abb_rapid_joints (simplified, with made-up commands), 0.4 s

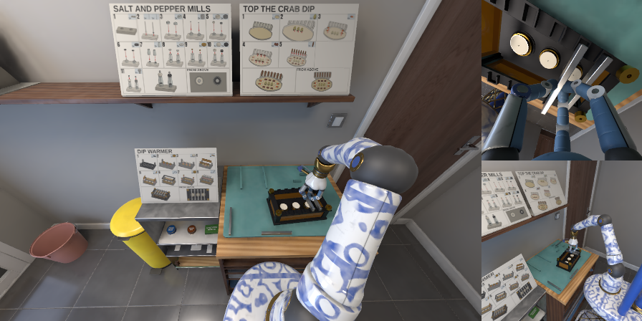R joints 37 34 17 96 -9 55 70, 493 -186 117, -5 5 -100, 6 -100 -6, 4, tips 0 -15 146, 7 5 144, -3 5 145. Torso joints 581. Base. Camera 25 150 754, 76 -1 -65, -2 -100 0
MoveAbsJ [36.6,34.1,17.0,96.2,-9.5,55.1,70.1], v10, fine, tool0;
g_MoveTo 3.9;
Set_thumb [0.0,-15.3,145.7];
Set_index [7.1,4.9,143.9];
Set_middle [-3.3,5.0,145.1];
Set_torso [581.2];
Set_base [0.0,0.0,0.0];

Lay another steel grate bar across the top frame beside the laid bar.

MoveAbsJ [36.5,34.4,17.0,96.4,-9.5,53.9,70.2], v20, fine, tool0;
g_MoveTo 11.2;
Set_thumb [0.0,4.2,134.1];
Set_index [-13.1,-7.4,127.9];
Set_middle [18.3,-10.5,126.3];
Set_base [0.1,-0.1,0.0];
